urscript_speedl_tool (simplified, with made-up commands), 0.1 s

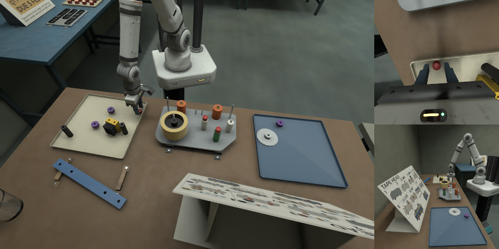R -227 691 621, 0 100 0, -21 0 -98, 37. Base. Camera 721, 1 79 61, 100 -2 0

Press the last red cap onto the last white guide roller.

speedl(in_tool([-0.001, -0.007, 0.026, 0.00, 0.00, 0.00]), a=5)
rq_move(168)
set_base([0.000, 0.000, 0.00])
